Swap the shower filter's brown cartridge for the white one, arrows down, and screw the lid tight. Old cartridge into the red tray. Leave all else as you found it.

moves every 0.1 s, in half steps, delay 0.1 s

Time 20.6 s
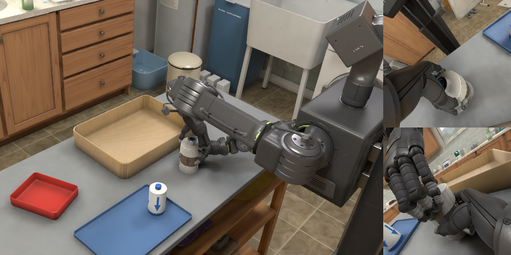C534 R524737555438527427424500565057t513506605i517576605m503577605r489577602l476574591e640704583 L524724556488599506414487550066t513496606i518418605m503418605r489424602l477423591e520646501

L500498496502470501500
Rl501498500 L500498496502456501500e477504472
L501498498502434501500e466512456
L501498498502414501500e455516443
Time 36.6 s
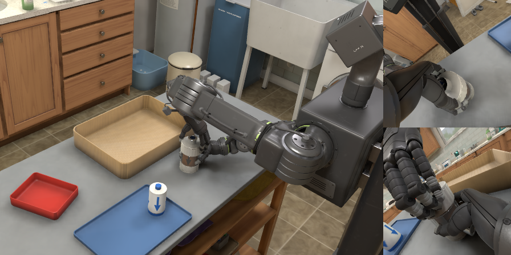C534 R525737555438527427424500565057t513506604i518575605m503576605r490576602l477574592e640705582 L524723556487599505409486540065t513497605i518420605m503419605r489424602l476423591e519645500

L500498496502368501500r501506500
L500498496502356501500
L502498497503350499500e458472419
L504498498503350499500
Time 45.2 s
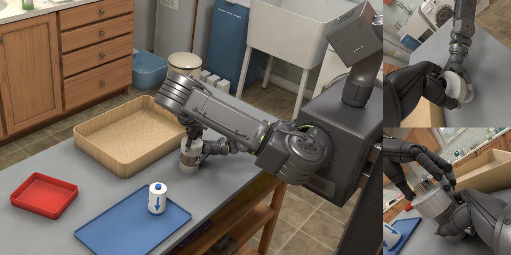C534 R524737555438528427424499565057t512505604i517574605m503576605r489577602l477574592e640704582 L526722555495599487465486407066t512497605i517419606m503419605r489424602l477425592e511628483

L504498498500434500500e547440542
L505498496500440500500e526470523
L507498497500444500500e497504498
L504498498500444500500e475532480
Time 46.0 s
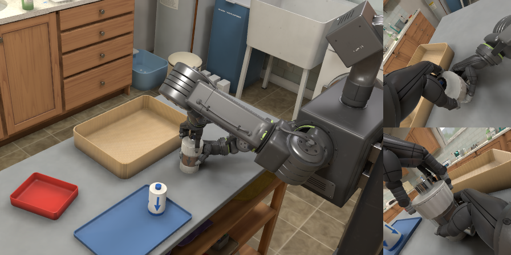C534 R525737555438528427424500565057t512505604i518574605m504575605r489576602l477574592e640705582 L526722556507599487543485411066t511497605i517419606m503419605r489424602l477424591e509632483

L501498503500354500500e517548550
L503498502501350503500e537524571
L503498502499350502500e555502587
L503500499497350501500e568486592
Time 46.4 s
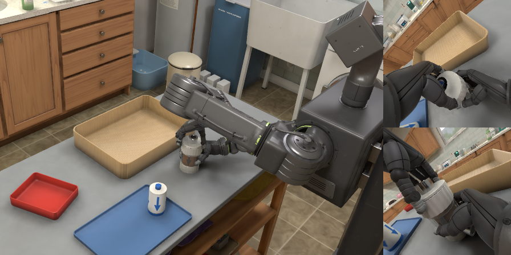C534 R525737555438528427424500565057t513505604i518574605m504575605r490576602l477573592e640705582 L526722556514599497596485475066t512497605i518419606m503419605r489424602l477424591e514637492

L502500501497350501500e576478587
L502498501499350502500e570492577
L502498501499352502500e570498570
L502498501500370500500t504462494r500504500e560498555
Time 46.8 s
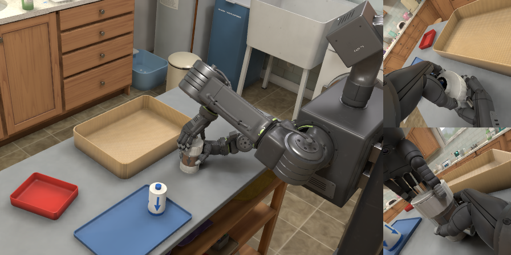C534 R525737555438527427424500565057t513505604i517574605m503575605r489576602l477573592e640704582 L525722557511599508581486557066t513497605i518419606m503419605r489424602l477423591e525635505

L502498501500392500500e551498543
L502498501500428500500
Li499526500r501502500e522502518
L503500499501486498500
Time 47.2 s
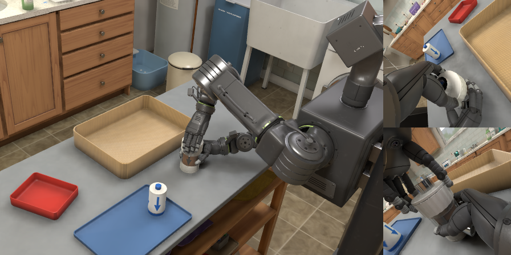C534 R525736555438527427424500565057t514505604i517574605m503575605r489576602l477573592e640704582 L525722557505599512544487589066t514497605i518419606m503419605r489424602l477423591e532634510

L503500499
hold
hold
L501494498t501463494r500503500
L501490498
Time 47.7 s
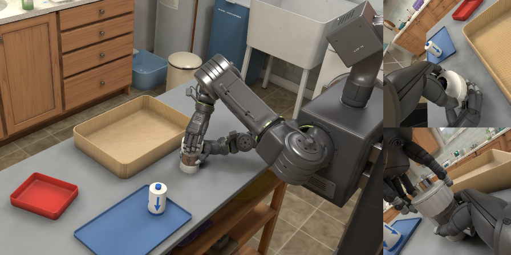C534 R525736555438527427424500565057t514505604i517574605m503575605r489576602l477573592e640704582 L525722557506599512542487590066t514497605i518419606m503419605r489424602l477423591e532634511

L501490498
Rt501538492i500482499l500498500 L501492498
Lt500463494r501502500
hold
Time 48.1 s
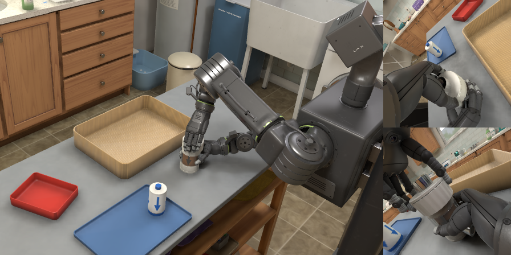C534 R525737555438527427424500565057t514505604i518574605m503575605r489576602l477573592e640705582 L525720557506599513543486589065t514497605i518420606m503420605r489424602l477423591e532633510

hold
L501486498e506490501
Rt501539491 L501470498e511476502
L501442498t499463494i499525500m502514500r500503500e517454499
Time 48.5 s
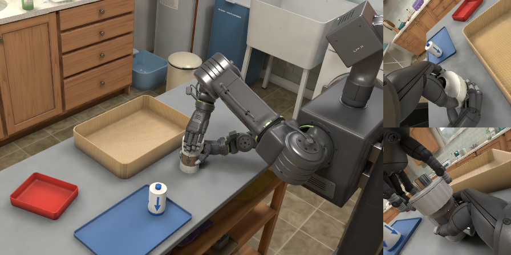C534 R525737555438527427424500565057t514505604i518574606m503575605r489576602l477573591e640705582 L525720557506599513543486589065t514497605i518420606m503419605r489424602l477423591e532632510

L500422493500504500500e521434492
L488422477500526500500e496434472
L476442458498554499500e461448444
L459486436500586500500e431468424
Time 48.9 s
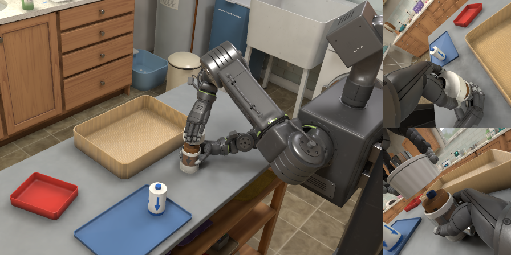C534 R525737555438527427424500565057t513505604i518574606m503575605r489576602l477573591e640705582 L525709557506599513546486588065t513497605i518420606m504419606r489424602l477423591e535622509

L449528422500610500500e421484413
L446554414500622500500e408512401
L451564415500622500500e404532389
L457568423500610500500e409550387
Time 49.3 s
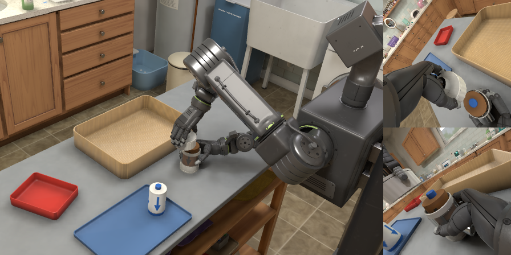C534 R525737555438527427424500565057t513505604i518574606m503575605r489576602l477573591e640705582 L516712543512599506590486541065t512497605i518420606m504419606r489424602l477423591e518620490

L465570434500594500500e421568394
L475576452500570500500e437586418
L483580466500546500500e450596435
L491576480500524500500e466594459
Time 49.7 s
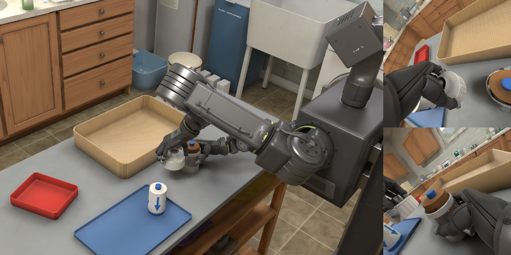C534 R524737555438528427424500565057t513505604i518574606m503575605r489576602l477573591e640705582 L510722534514599499599486493065t512497605i518420606m504419606r489424602l477423591e508628477

L496572488e480586479
Rt500538491r501495500l500497501 L499566495
L499560497502500501500
L499548497t502463494m500515499r501504500
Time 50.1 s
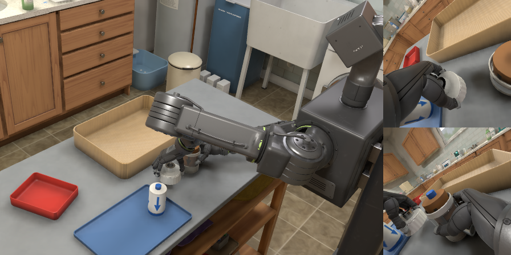C534 R524737555438528427424500565057t513505604i518574606m503575605r490576602l476573592e640705582 L509736531514599497597486482065t512497605i518420606m504419606r489424602l477423591e504644472

L501534498e500536500
L501518498
hold
hold
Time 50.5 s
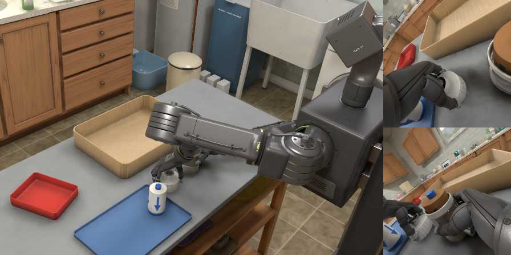C534 R524737555438528427424500565057t513505604i518574606m503575605r490576602l477573592e640705582 L509742531514599498597486482065t512497605i518420606m503419605r489424602l477423591e503649472

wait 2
L501502498t502472497i498519500m501511499r501503500
Lt500490500i499506501m500504500r500501500l500499500
Lt499500500i500499500m500499500r500499500
L501498498t500501500i500498500m500498500r500498500
Li500498500m500498500r500497500l500498499
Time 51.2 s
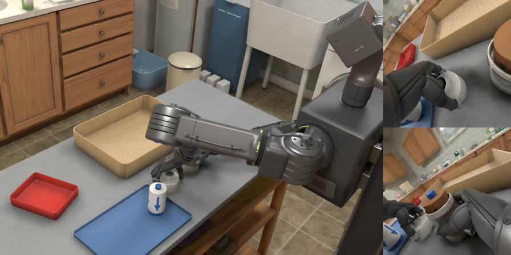C534 R524737555438528427424500565057t513505604i518574606m503575605r490576602l477573592e640705582 L509742531513599498597486482068t513499605i518419606m503419605r489423602l477423591e503649472

L501494498t500501501i500498500m500498500r500497500l500497499
L501486498t500503500i500497499m500496500r500496500l500496498
L502474501
L503450502t500503499r500496500l500498499
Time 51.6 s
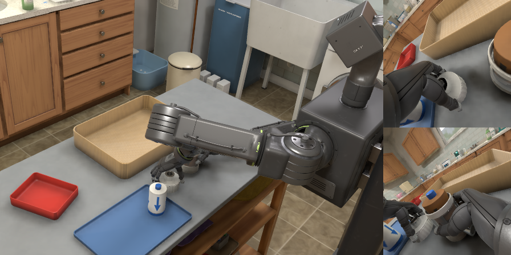C534 R524737555438528427424500565057t513505604i518574606m503575605r490576602l477573592e640705582 L509741531514599498597486482075t513502605i518415605m503415605r489419602l477420590e503648472

L508426510499504502500t500504499i500499500r500494500l500494497
L524410533501514505500t500504499e507444511
Rt502538492r500495500l501498500 L544406559502524508500l499495497e519440539
L559412580503532511500t500502500
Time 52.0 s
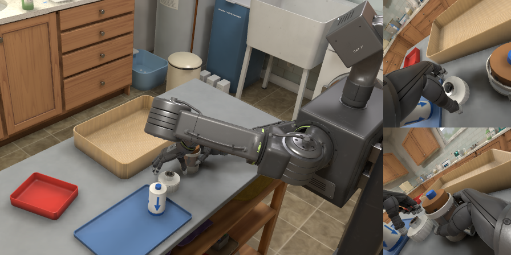C534 R524737555438528427424500565057t513505604i518574606m503575605r490576602l477573592e640705582 L511729534512599498597488478080t512506604i518414605m503413605r489413602l477417588e504640473

L564418587503536514500t500502500i500499500
L562428584504534512500
L554440574505530510500
L544466559505524508500e526484546
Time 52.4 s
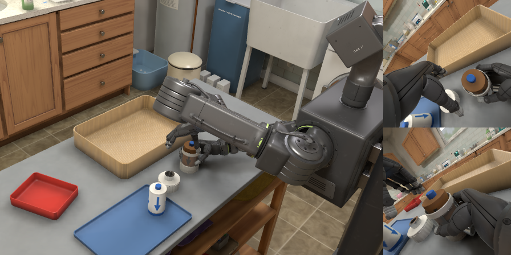C534 R524737555438527427424500565057t513505604i518574606m503575605r490576602l477573591e640705582 L521716549504600498591495459081t512509604i518413605m503413605r489413602l477416588e509633482

L533492546505518508500
L521510527504512505500
L512516512
Rt502539491r500494500l500497501 L503512502
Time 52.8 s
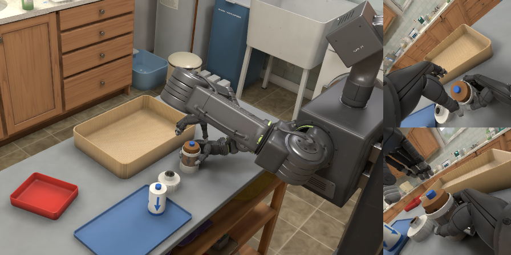C534 R524737555438527427424500565057t513505604i518574606m503575605r490576602l477573591e640705582 L526714556500600500587500450081t512508604i518413605m503413605r489413602l477416588e512633488

hold
L501502498
hold
hold
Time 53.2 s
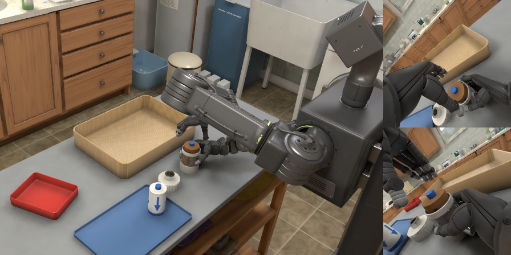C534 R524737555438527427424500565057t513505604i518574606m503575605r490576602l477573592e640705582 L526715556500600500587500450081t512508604i518413605m503413605r489413602l477416588e512634488

hold
L499508497t500496501i500505501m500505500r500505500l500502501
L498520496
L498534496i500504500r500505500
L498542496t500498500i500502499
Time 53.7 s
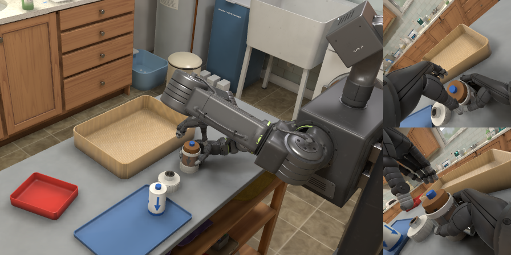C534 R524737555438527427424500565057t513505604i518574606m503575605r490576602l477573592e640705582 L526717556500600500587500450075t512505605i518418606m503418605r489417602l477419589e512635488

L499538497t500498500i500500499
L501526498t500494501i500502501m500503500
L501514498t500500499i499500500m500501500
Lt500496500i500504500m500501500
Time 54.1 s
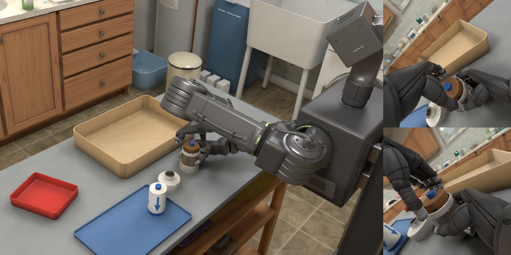C534 R524737555438528427424500565057t513505604i518574606m503575605r490576602l477573592e640705582 L525723556500600500586500450069t512501605i518419606m503420605r489419602l477419590e511639489

Lt500490501i500507500m500502500
Lt500502500i500498500m500499500
hold
hold
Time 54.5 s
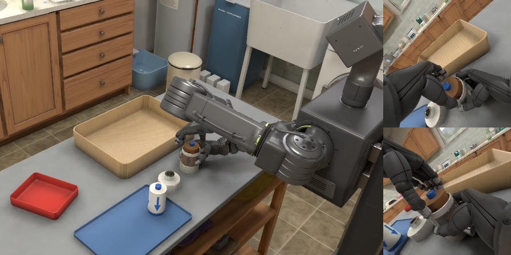C534 R524737555438527427424500565057t513505604i518574606m503575605r490576602l477573592e640705582 L525724556500600500586500450067t512500605i517420606m503420605r489419602l477419590e511640489

Lt500498499i500506500m500507500r500506500l500505502
Lt500491500i500511500m500512500r500511500l500511502
Lt500490500i500510500m500512500r500512500l500512502
Lt500490500i500510500m500512500r500512500l500510500
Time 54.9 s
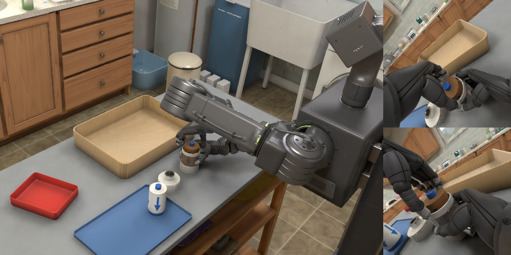C534 R524737555438527427424500565057t513505604i518574606m503575605r490576602l477573592e640705582 L525724556500600500586500450053t512494605i517429606m503429605r489429602l477430592e511640489

Lt500491500i500506500m501500500r500505500l500504500
Lt500503500i500501500m500498500r500505500l500502500
Lt501488499i500506499m500505499
Lt502473494i500515497m500510498
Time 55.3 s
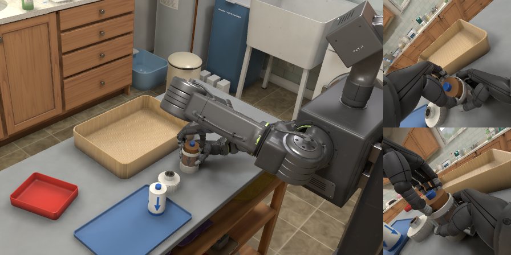C534 R524737555438528427424500565057t513505604i518574606m503575605r490576602l477573592e640705582 L525724556500600500587500450048t513492605i517432606m503431605r489436602l477435592e511640489

Lt503461488i500521495m500513497
hold
L499498497t503461486i499525494m501517496r500504500l500504500
Lt503462487l500505500
L499492497t502466489i499523495m501516496
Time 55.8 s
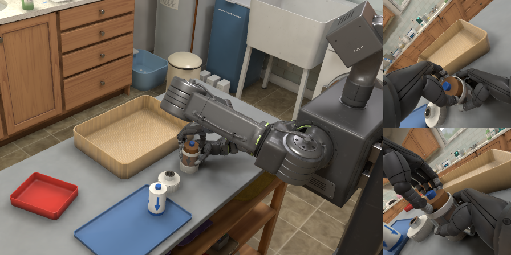C534 R524737555438527427424500565057t513505604i518574606m503575605r490576602l477573592e640705582 L525724556500600500586500450044t513488605i518432605m503431605r489437602l477436592e511640489

L501480498t501474494i499518497m500514497r501503499e501484498
L501456498t500480496i499514498m500512498e501470494
L501430498t500481497i499513498m500510498e503450488
L502406497t500481497i499512498r500501500
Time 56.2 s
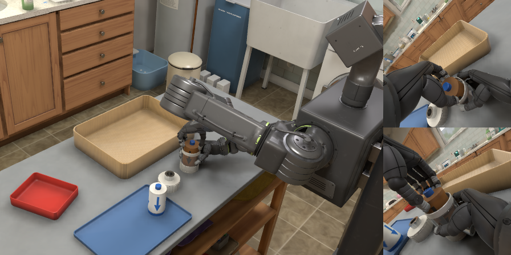C534 R524737555438527427424500565057t513505604i518574606m503575605r490576602l477573592e640705582 L525720556500600500587500450045t513490605i518433605m503433606r490440602l477440592e511635488

L501392498t501478496i499512498m501509498e506430478
L489396491t501471494i499515498m501511498e505428468
L466408479t502465490i499519496m501513497r500502500e498436452
L435434461t502462489i499521496m500514497r500503499
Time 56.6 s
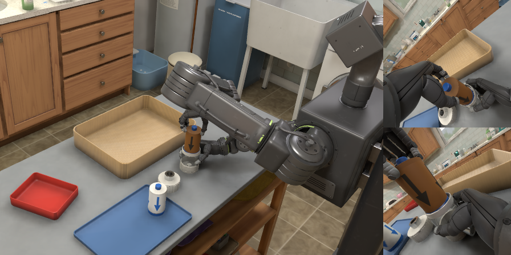C534 R524737555438527427424500565057t513505604i518574606m503575605r490576602l477573592e640705582 L524703556500600501587500450045t513490605i518433605m503433606r489440602l477440592e512624482

L401466443t502463489
L378494431t502465490i499520496
L366508424t502467491i499519496m501513497r501502500
L364514423t501470493i499517497m501512497
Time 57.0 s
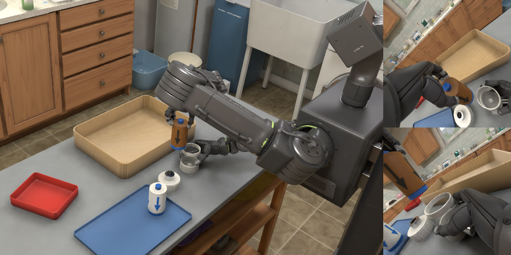C534 R524737555438527427424500565057t513505604i518574606m503575605r489576602l477573592e640704582 L508698547501600501586500450044t513490605i517434606m503433606r489441602l477440592e506623466

L364514423499500502500t500473494i500516497m501511497r501501500e474548400
L364514423t500475495i500515497
L365514421t500476496i500514498m501510498
L365514421t500477496i499513498
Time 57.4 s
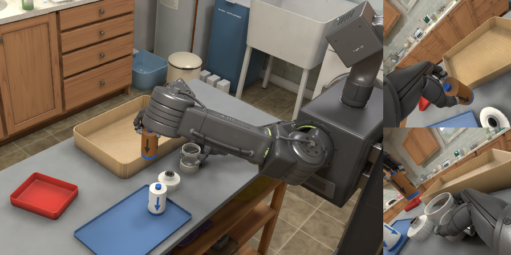C534 R524737555438528427424500565057t513505604i518574606m503575605r490576602l477573592e640705582 L484700534501600500586500450045t513491605i518434606m503433606r490440602l477440592e502631449

Rl502498500 L364514423t500477496e496544437
L364512423t500475495e498542450
L364514423t501471493i499515497m500511497e499532467
L366514424t502468492i499517496m500512497r500502500
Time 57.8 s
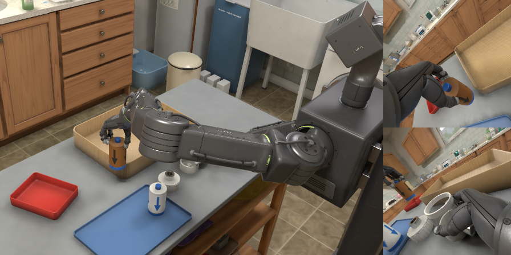C534 R524737555438528427424500565057t513505604i518574606m503575605r490576602l478573591e640705582 L461703522501600500586499449045t512491605i518434606m503433606r490440602l477440592e502637439

Rl500497501 L368512425t502466491i499518496m501513497
L374510429r500503499
L385510436t502467491
L405516448t502469492i499517496
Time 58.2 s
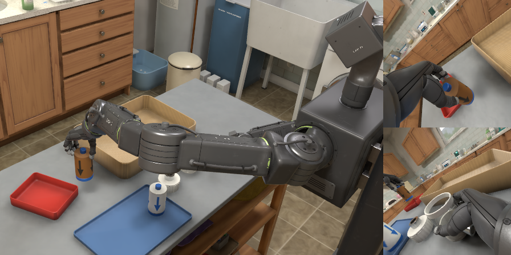C534 R524737555438528427424500565057t513505604i518574606m503575605r490576602l477573592e640705582 L438706509501600500586499449044t513490605i518434605m504433606r489440602l477440592e501642439

L431528463t501470493i499516497m500512497r500502500
L458534477t501472494
L480530490t501473494i499515497m500511497
L494520499t501474495i499514498
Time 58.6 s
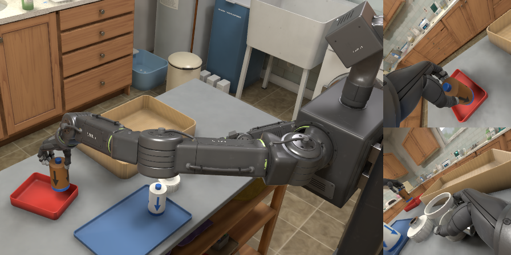C534 R524737555438528427424500565057t513505604i518574606m503575605r490576602l477573592e640705582 L426711503501600500586499450044t513490605i518434605m503433606r489440602l477440592e500648443

Lt501475495
hold
L504498500
Lt501473494
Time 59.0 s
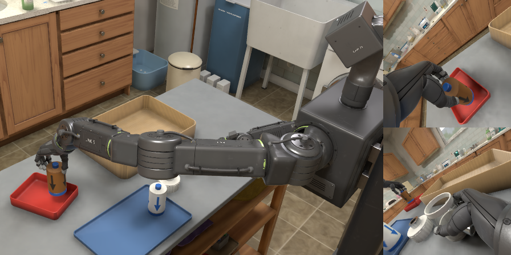C534 R524737555438528427424500565057t513505604i518574606m503575605r490576602l477573592e640705582 L425713503500600500586500450045t513490605i517434606m503433606r489441602l477440592e500648443

Lt501472494i500515497
Li500516497
Lt501471494m501512497
L505494503t500472494
Lr501502499
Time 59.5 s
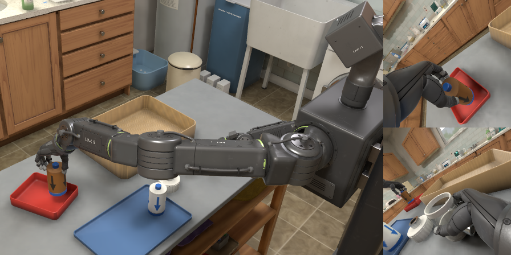C534 R524737555438528427424500565057t513505604i518574606m503575605r490576602l477573592e640705582 L425714503500600500586500450044t513490605i518434606m503433606r489441602l477440592e500648443

hold
hold
hold
L504510500e500502512
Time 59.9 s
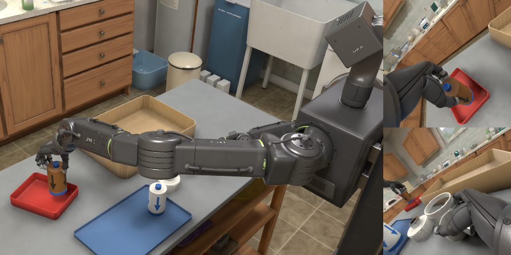C534 R524737555438528427424500565057t513505604i518574606m503575605r490576602l477573592e640705582 L426713503500600500586500450045t513490605i518434606m504433606r489440602l477440592e500648443

L504524500e498508515
Rt500539491r501494500l501498500 L504542500
L503550499
L503546499
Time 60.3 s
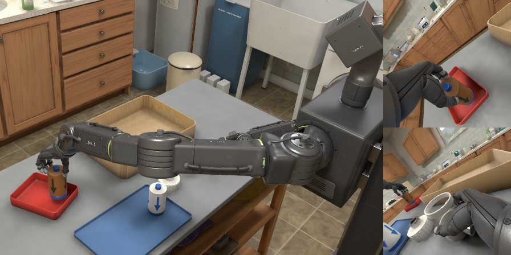C534 R524737555438528427424500565057t513505604i518574606m503575605r490576602l477573592e640705582 L426718503500600500586500450045t513490605i518434606m504433606r489440602l477440592e500649445

L503534499
L504518500
hold
hold
